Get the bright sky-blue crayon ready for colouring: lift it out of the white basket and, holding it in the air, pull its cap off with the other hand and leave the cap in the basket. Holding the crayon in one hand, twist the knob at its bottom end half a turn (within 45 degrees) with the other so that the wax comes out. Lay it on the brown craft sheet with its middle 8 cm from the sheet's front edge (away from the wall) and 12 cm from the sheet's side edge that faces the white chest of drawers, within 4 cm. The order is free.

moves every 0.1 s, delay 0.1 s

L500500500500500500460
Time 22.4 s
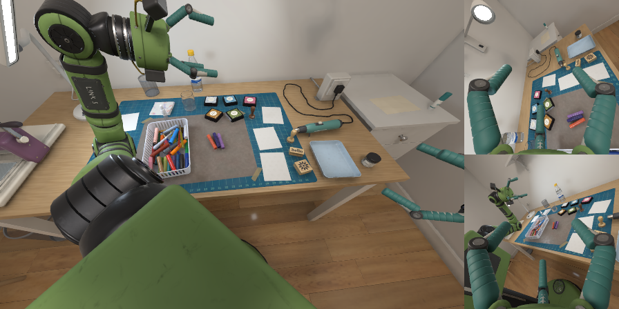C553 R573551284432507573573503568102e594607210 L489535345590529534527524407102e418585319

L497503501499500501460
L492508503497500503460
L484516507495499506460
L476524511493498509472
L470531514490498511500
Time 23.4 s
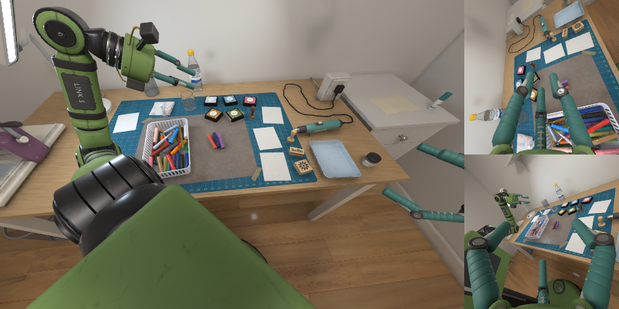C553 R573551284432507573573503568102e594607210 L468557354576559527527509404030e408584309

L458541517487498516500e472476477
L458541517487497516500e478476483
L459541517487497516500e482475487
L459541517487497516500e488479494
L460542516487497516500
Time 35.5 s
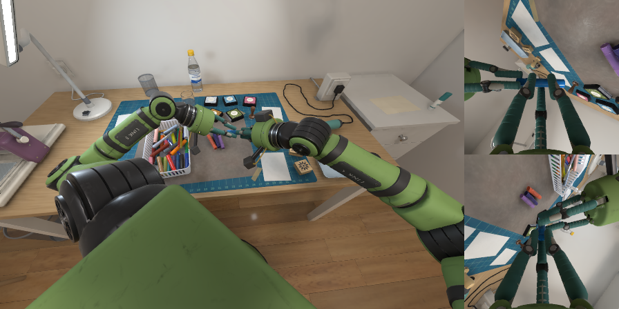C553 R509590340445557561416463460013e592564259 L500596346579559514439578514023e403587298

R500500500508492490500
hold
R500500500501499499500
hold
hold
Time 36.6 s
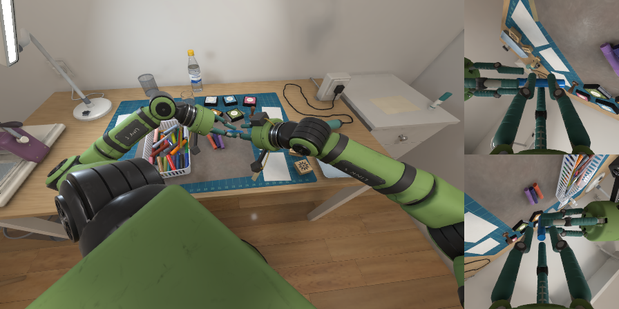C553 R509590340446557562418478448032e593562259 L500596346579559515439578514023e403587298

R503496496
R507493492
R510489489
R510490489497503503500 L500499500495497499500
R506493493492508508500 L500499501488491498500
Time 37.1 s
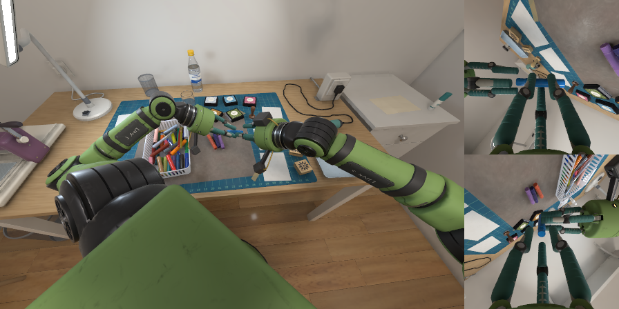C553 R512587337446557562418478448032e596560256 L500596346579559514439578514023e403587298

R502498497485515516500 L500499501476482496500
R500500500478523525500 L500499501465474493500
R500500500473528531500 L501499501457468492500
R500499500471531533500 L501499501453465491500
R500499499470531533500 L501499501452464491500
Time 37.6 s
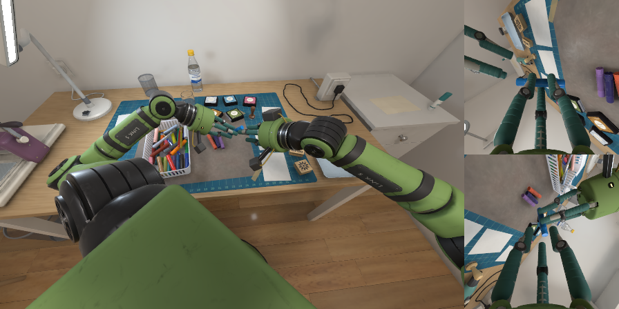C553 R513586336445557561421441485032e595567255 L500595346579559514451576458023e403587298

R500500500470531533500 L500500501452464491500
R500500500472530532500 L500500500452464491500
R500500500476526528500 L501500500451464491500
R500499499481520522500 L501499500451464491500e499497502
R500499499487514514500 L501499501451464491500
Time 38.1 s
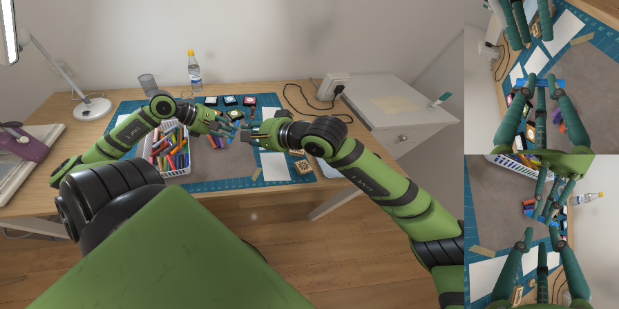C553 R513586336445557561463418544032e592576255 L500595347579559515500524403023e404587299

R500499500493508508500 L500499501452464491500
L500499501452464491500
R500500500 L500499501452464491500
L501499501452464491500
R500500500500500500500 L501499501455466492500
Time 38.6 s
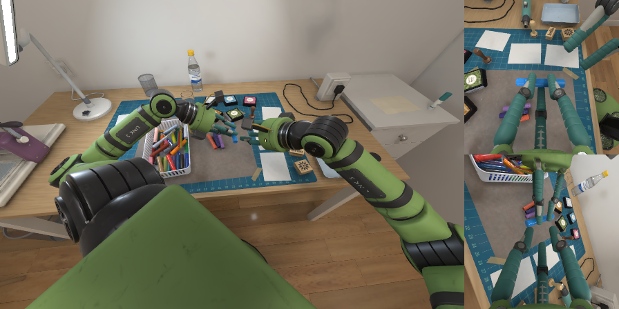C553 R513586335446557562476419554032e591577255 L501595347579559515549452427023e404587299

L501499501460470493500
L500499501469477494500
L500499501479485496500
L500499500488491497500e499496501
hold
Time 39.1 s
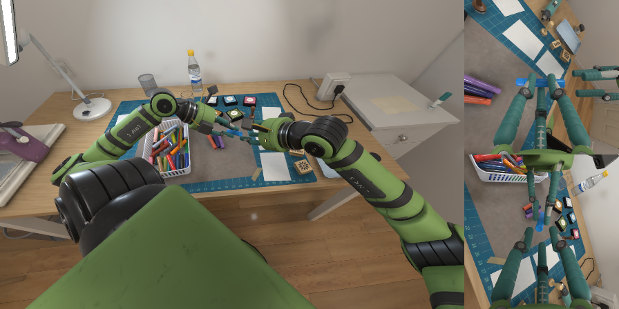C553 R513586335446557562476419554032e591577255 L501594348579559514561423482023e404587300

hold
L500500500500500500500
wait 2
R499502501
R497504503
R495507506
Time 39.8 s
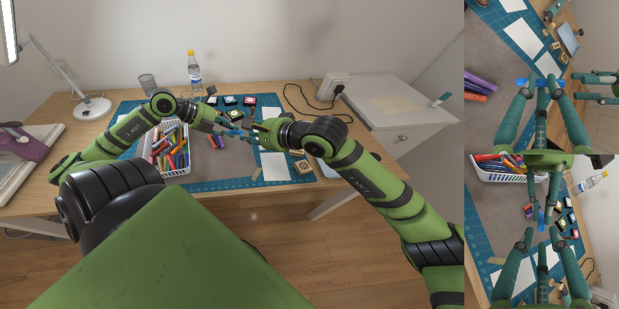C553 R513586336446557562476419554032e591577255 L501594347579559515561422486023e403586300

R493509508
R492509509
R492508508
R495505506
R497504504
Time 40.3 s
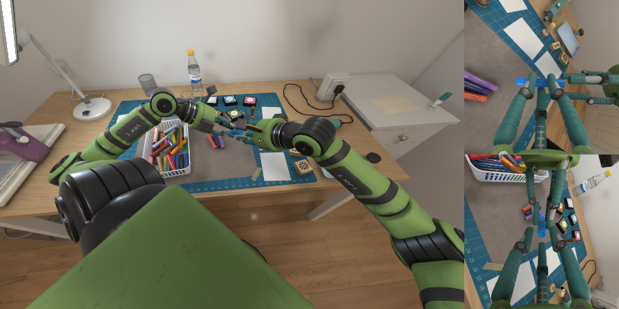C553 R509589339446557561476419554032e588578257 L501594347579559515561422486023e403586300

R498502502
hold
R499500501
hold
R500500500500500500468
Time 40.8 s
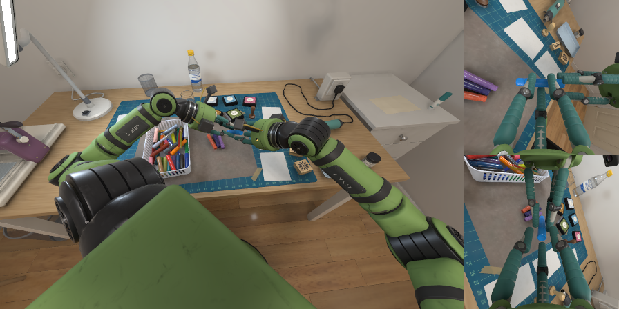C553 R509590340446557561476419554032e587579258 L501594348579559515561422486023e403586300

hold
hold
hold
hold
hold
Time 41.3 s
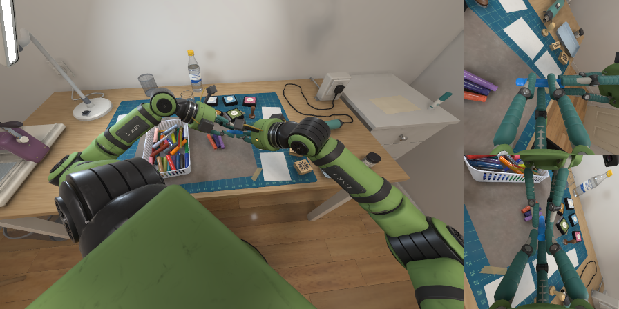C553 R509590340446557561476419554015e587579258 L501594347579559514561422486023e403586300

R501500500
R502498498
R503497497
R505494494
R507492492
R510490489
R511490488500498504500e511504488 L500501499500501501500
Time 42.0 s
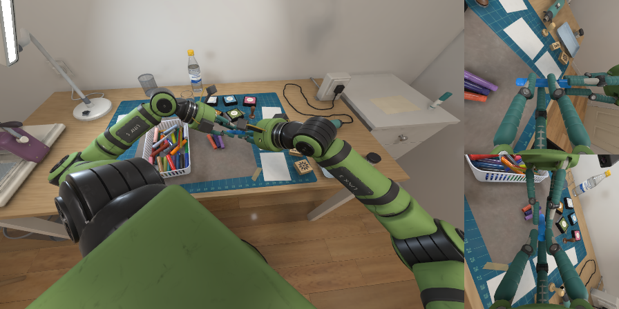C553 R512587337446557562476419554015e590578256 L501594348579559515561422486023e403586300

R510491488501495510500 L500504497501502504500
R509493490502492516500 L499508494502505507500
R508494491502491519500 L498512491503508510500
R508496493502491520500 L497514489504510513500
R507497493502491520500 L497516488505511515500
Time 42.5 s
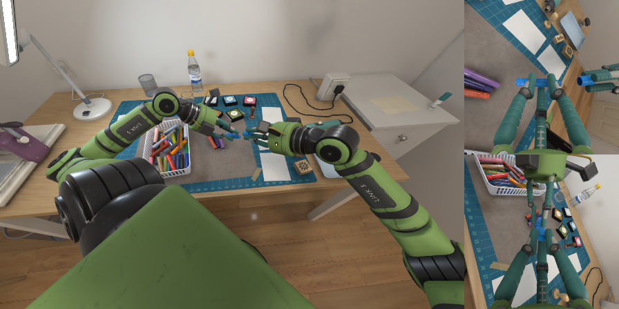C553 R515584332426540555491414550015e594585247 L500599344572569510569431476023e403582303

R507498493503491520500 L496518487506512517500
R508498493503491520500 L497519487506513517500
R508499494503490519500 L497520488505513517500
R508499494503490519500 L497520489505512517500
R507500494503490519500 L496520491505512517500
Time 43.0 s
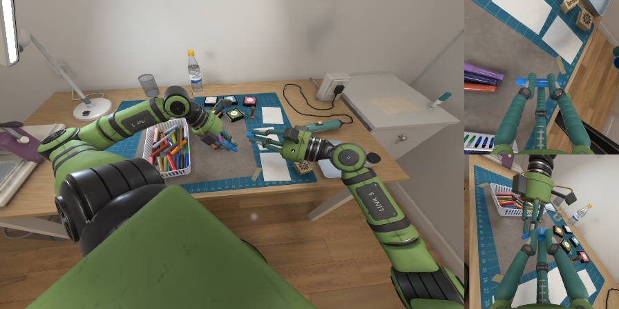C553 R519584329411513544510412547015e590596241 L499608339553585504577454457023e403571312

R508500494502491520500 L496520491506512516500
R508501494502491520500 L497520493506513516500
R508501494502491520500 L497521494506513516500
R508502495503491518500 L497521496505512517500e534427535
R507502496502492516500 L496522496505512517500e543433532
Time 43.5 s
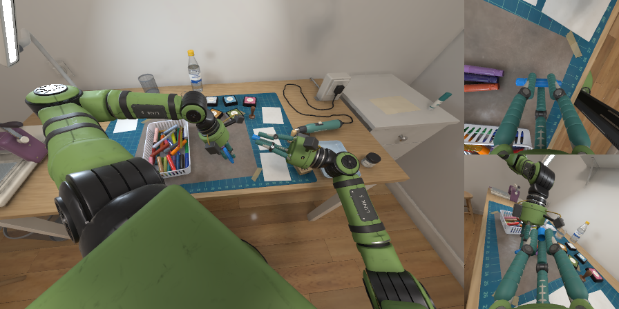C553 R523584327406484531530416546015e581604240 L497617336530595504576479439023e411546325

R506501497502494512500 L498521496504510514500e542452526
R504500498501497507500 L499520498503508509500e533473518
R502500499500498503500 L500517499
R500500499500499501500 L499513500501502502500
R499500500 L500508500
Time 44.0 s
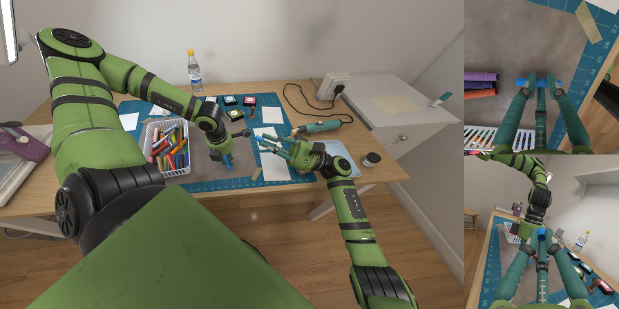C553 R524584326407475527535419547015e577606241 L497624335519598505572490431023e425533333

L500505500
hold
hold
hold
L500500500500500499512
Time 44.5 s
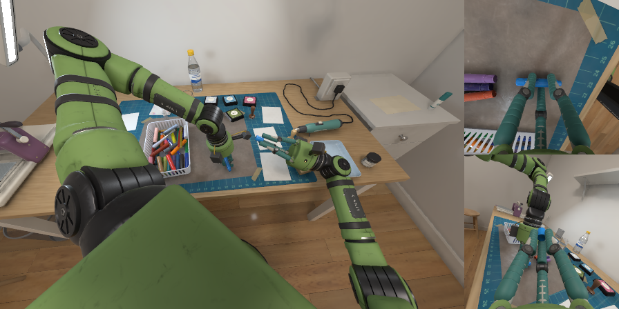C553 R524584326407475526535419547015e577606241 L497625335519598506572490431023e426533334

hold
hold
hold
L500499500
L499497500
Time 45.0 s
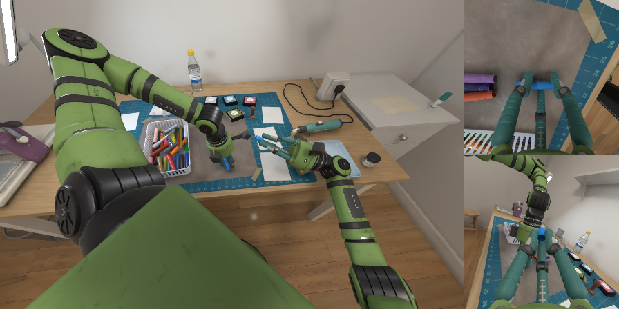C553 R524584326407475526535419547015e577606241 L497625335520598506572489431035e425533333

L498494500
L498490499
L497485500499500498500
L495480500497500494500
L495479500496500490500
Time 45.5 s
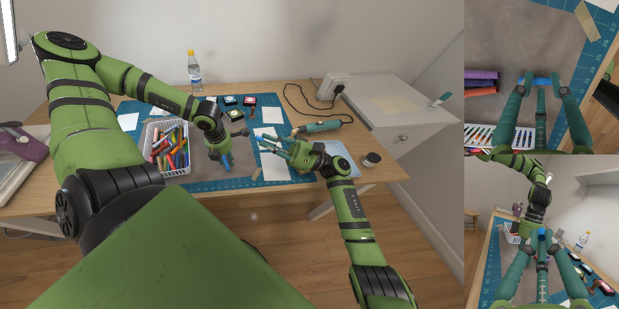C553 R524584326407475526535419547015e577606241 L495620335522597505572487432035e418536330

L497482499495501487500e455577466
L499485499495501487500
L498486501494501486500
L496483502494501484500
R499501501 L494482502493501481500
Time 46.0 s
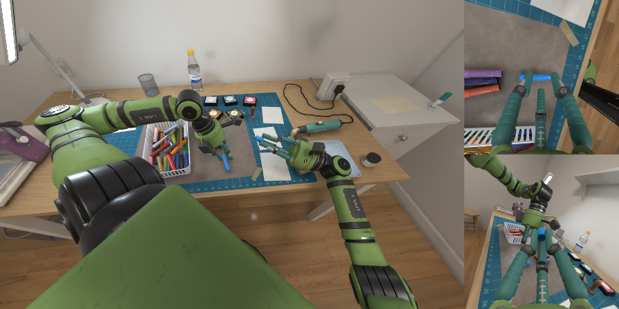C553 R524584326407475526535419547015e577606241 L494612335543590496565466433035e404569314

R496503502 L492481503493501480500
R491506505 L492481505492501480500
R487510508 L492481506492501480500
R484512510 L492481506492501480500
R481514511 L491481506493502480500
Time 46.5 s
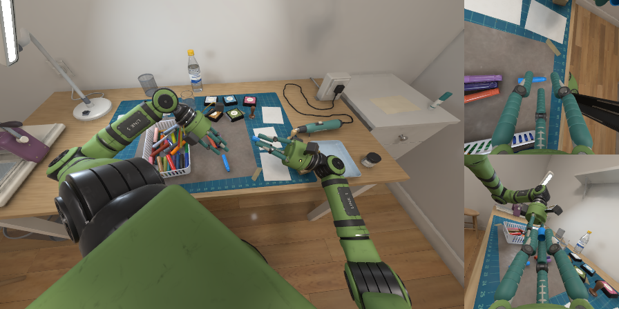C553 R520587328407475526535419547015e574606244 L491603337569571486549440437035e403586300

R479515512 L491481507493502480500
R477515513 L491481507493502480500
R476514513 L492481508492501480500
R474511513 L492481507492501480500
R475508512500501500500 L494482506493501482500
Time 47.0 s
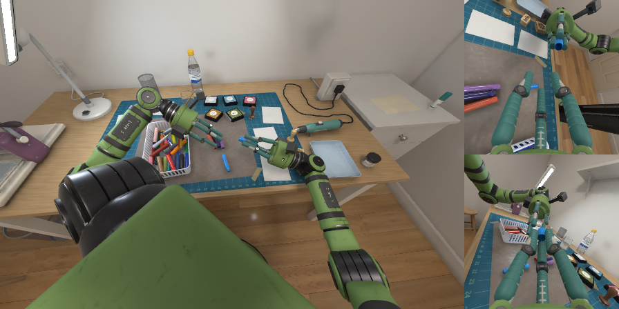C553 R510593334407475526535419547015e566605249 L487595340587545477526421444035e406593295

R477504510 L497484505494501484500
R482501507 L501488503495501487500
R488499504 L504494501496501491500
R493499502 L504499499498500495500
R496499501 L504500499499500497500
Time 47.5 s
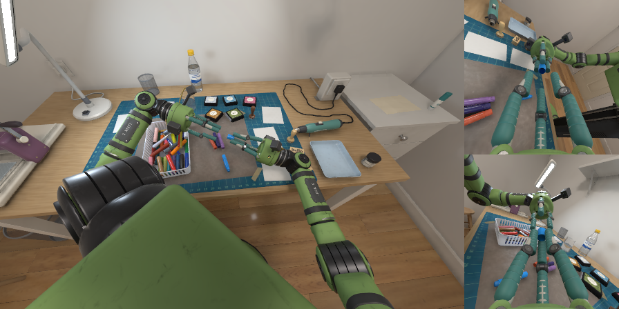C553 R502594337407475527535419546015e561604252 L487590341593526473510414450035e410598295

hold
L501500500
hold
hold
L502501499500500500497
L506502498
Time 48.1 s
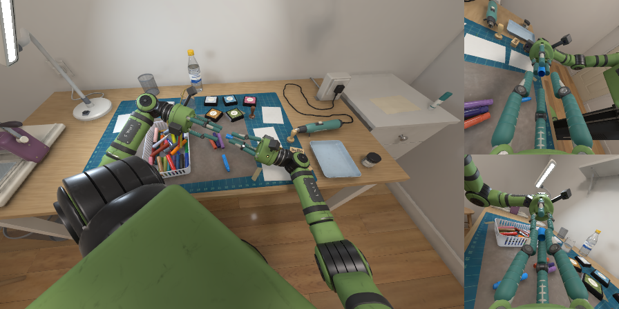C553 R502594337407475527535419546015e560604252 L488590341593525473509414450032e410598295

L511503497
L515503496
L516504495
L514504496
L510503497
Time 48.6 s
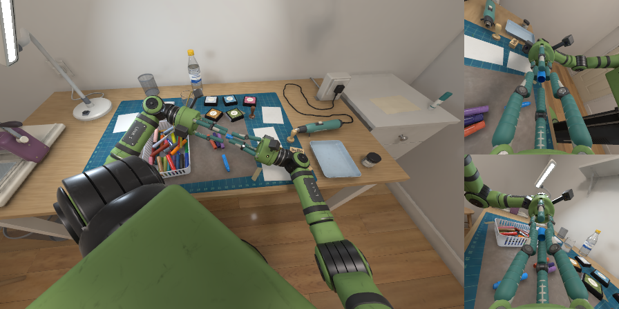C553 R502594337407475527536419546015e560604252 L494592340593525473509414450032e411599295

L507502498
L504501499
L503501499
hold
hold
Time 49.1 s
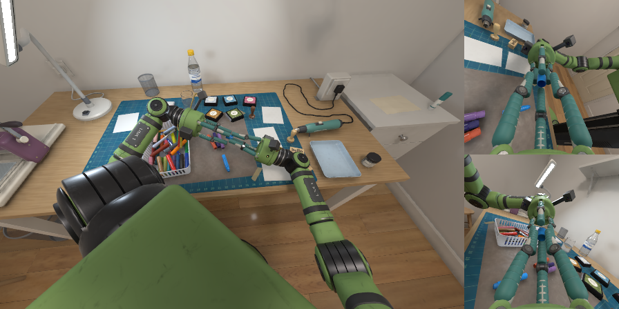C553 R502594337407475527535419546015e560604252 L496592339593525473509414450032e412600295

hold
L500500500500500501468
hold
hold
hold
hold
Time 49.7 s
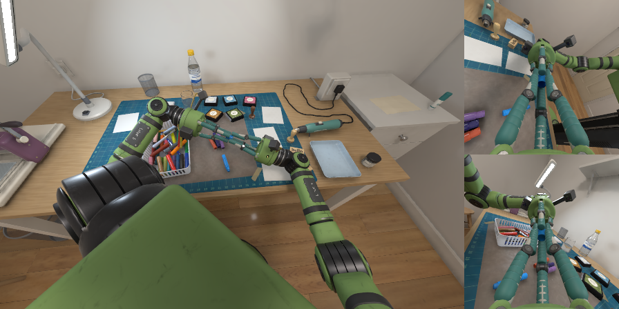C553 R502594337407475527535419546015e560604252 L496592339593525473509414451015e412600295

hold
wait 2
R500500501500500500515
hold
R500500500
hold
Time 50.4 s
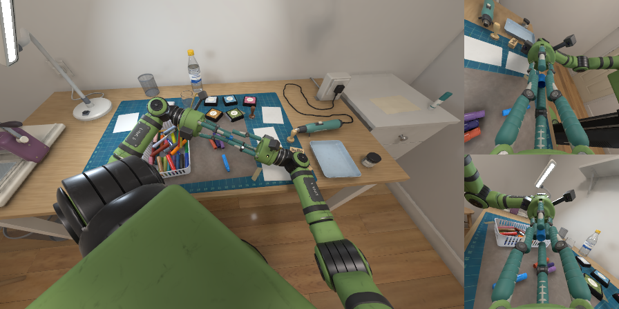C553 R502594337407475527535419546030e560604252 L496592339593525473509414450015e412600295

R501500499 L498499501
R503501499 L495498501
R508502498 L489497503
R514503496 L481497504499500502500
R518503495499500497500 L470499506497499505500
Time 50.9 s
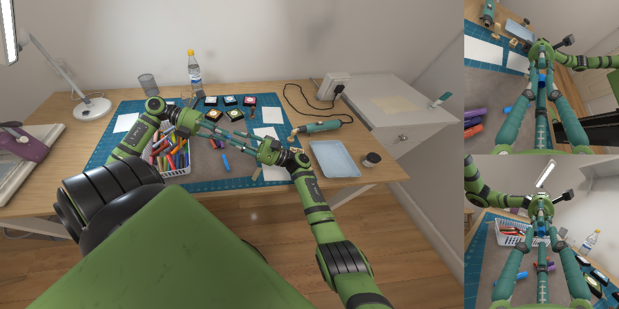C553 R504594337407475527535419546030e562604251 L492592340593526473510414451015e411599295

R520503494497500492500 L458502506495497510500
R521502494496500486540 L450506505494496513500
R521501494496500484540 L445511503493496516500
R520500494495500483540 L444514502493496516500
R519500495495500483530 L444515502492496517500
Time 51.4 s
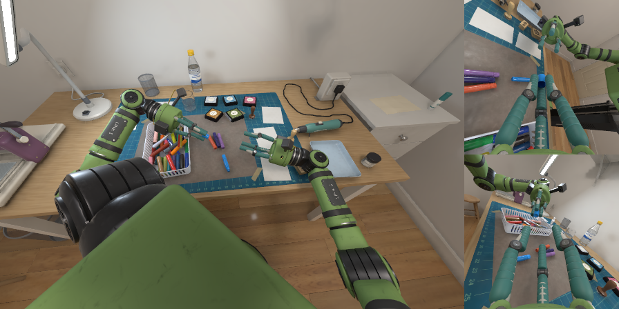C553 R514595334404497528518416552073e574602248 L468595342587542476531414460014e403592291

R518499495495499483500 L444516502492495517500e482476491
R519498495495499483500 L444518502493495517500e481472492
R519497494495499483500 L452526501493496516500e485476493
R519497495495500483500 L465537500493496516500
R519497495495500483500 L481544499494497514500
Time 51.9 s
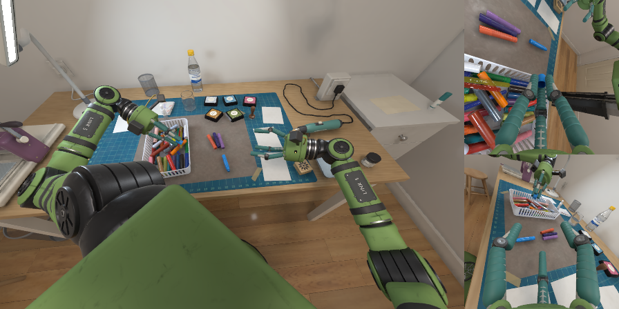C553 R523594331407524527496419558072e586593248 L448607343576560476554420473014e397583288

R519497495495500483500 L493544499496497510500
R518497495496500484500 L500535498
R515497496496500486500 L502524499
R511497497497500490500 L502514499
R507498498498500494500 L501507500
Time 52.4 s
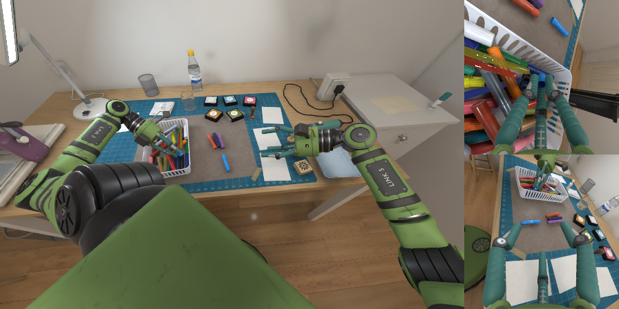C553 R529593330414544525480425563072e593583249 L447619342573564476559423476014e397584286

R504500499499500497500
L500501500
hold
hold
L500499500500500500510
L500498500
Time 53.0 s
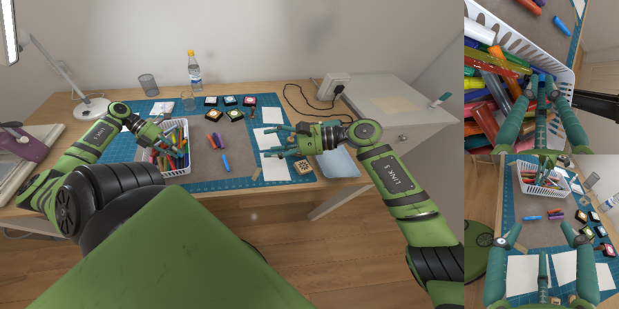C553 R530593329415547525478426564072e594582249 L447620342573564476559423476015e397584286

L500496500
L500494500
L499489500
L498482501
L497472501
